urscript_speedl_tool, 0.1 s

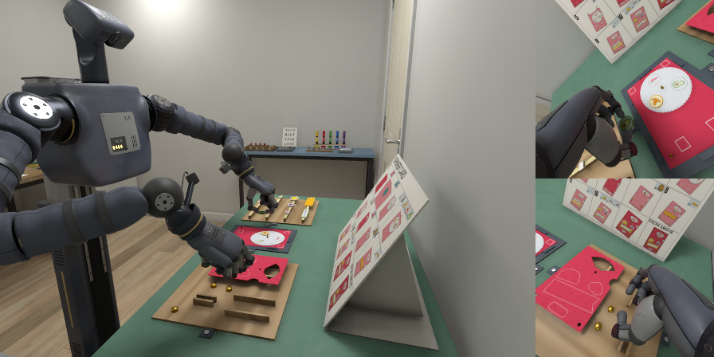R -94 353 603, -5 94 35, 99 9 -11, 17, tips 17 25 106, 17 70 107, 7 44 75, -10 40 66, -21 39 60. L -24 369 981, 0 100 1, -95 0 32, 12, tips 18 -28 106, 18 -66 107, 6 -45 63, -10 -42 56, -22 -41 51. Camera 412, 0 24 97, 100 2 0

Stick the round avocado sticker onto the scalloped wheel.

speedl(in_tool([0.000, 0.000, 0.000, 0.00, 0.00, 0.00]), a=5) # right
rq_move(209) # right
set_thumb([0.000, 0.000, 0.000]) # right
set_index([0.000, 0.000, 0.000]) # right
set_middle([0.000, 0.000, 0.000]) # right
set_ring([0.000, 0.000, 0.000]) # right
set_little([0.000, 0.000, 0.000]) # right
speedl(in_tool([0.227, -0.126, 0.025, 0.00, 0.00, 1.41]), a=5) # left
rq_move(255) # left
set_thumb([0.000, 0.000, 0.000]) # left
set_index([0.000, 0.000, 0.000]) # left
set_middle([0.000, 0.000, 0.000]) # left
set_ring([0.000, 0.000, 0.000]) # left
set_little([0.000, 0.000, 0.000]) # left
